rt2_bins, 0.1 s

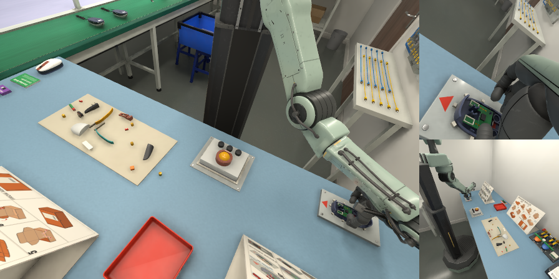R 516 364 39, -3 1 -100, -87 50 3, 25, tips 22 26 129, 23 87 131, 8 52 89, -14 48 80. Base. Camera 766 -152 621, -64 6 -76, -4 99 11

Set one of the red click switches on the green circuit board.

0 130 120 130 126 129 119 219 128 130 128 128 126 128 128 128 128 128 128 128 128 128 128
